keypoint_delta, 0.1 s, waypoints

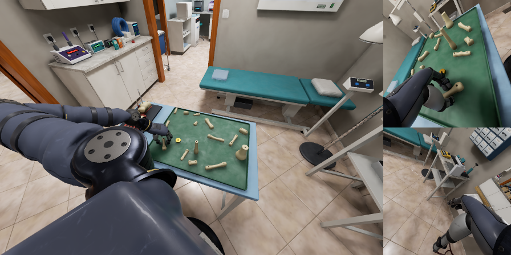R 570 307 -248, 0 100 0, 87 0 49, 96, tips 15 -12 123, 21 106 124, 4 106 125, -13 107 122, -28 104 102. L -153 571 411, -1 100 1, -98 -1 -22, 22, tips 15 -28 125, 24 -65 125, 6 -66 126, -10 -40 66, -21 -39 60. Base. Head 51 48. Camera 592, 0 74 67, 100 0 0

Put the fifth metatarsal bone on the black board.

R500500500500500499500500500t500500500 L499500500513500503491500497t500493500i500504500m500505500r500500500l501500500 B500500501 E495500
